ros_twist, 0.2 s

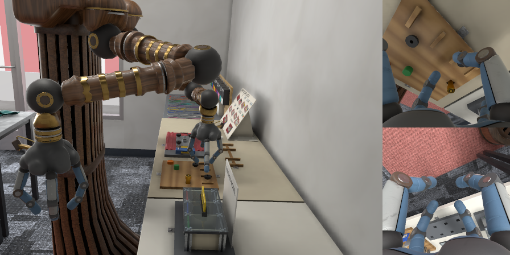R 48 -721 198, 0 0 -100, 94 34 0, 60, tips 0 -40 179, 40 0 179, 0 40 179, -40 0 179. L 483 -106 84, -1 1 -100, 100 -1 -1, 43, tips 0 31 179, 145 0 159, 0 -31 178, -146 0 158. Base. Camera 349 -1459 644, 5 96 -29, 100 -3 5

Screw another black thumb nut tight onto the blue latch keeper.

right_twist: {linear: {x: 0.000, y: 0.000, z: 0.000}, angular: {x: 0.00, y: 0.00, z: 0.00}}
right_gripper: {position: 0.060}
right_thumb: {thumb_x: 0.000, thumb_y: 0.000, thumb_z: 0.000}
right_index: {index_x: 0.000, index_y: 0.000, index_z: 0.000}
right_middle: {middle_x: 0.000, middle_y: 0.000, middle_z: 0.000}
right_ring: {ring_x: 0.000, ring_y: 0.000, ring_z: 0.000}
left_twist: {linear: {x: 0.048, y: -0.132, z: -0.010}, angular: {x: 0.01, y: 0.03, z: 0.23}}
left_gripper: {position: 0.044}
left_thumb: {thumb_x: 0.000, thumb_y: 0.000, thumb_z: 0.000}
left_index: {index_x: 0.000, index_y: 0.000, index_z: 0.000}
left_middle: {middle_x: 0.000, middle_y: 0.000, middle_z: 0.000}
left_ring: {ring_x: 0.000, ring_y: 0.000, ring_z: 0.000}
cmd_vel: {linear: {x: 0.000, y: 0.000}, angular: {z: 0.00}}
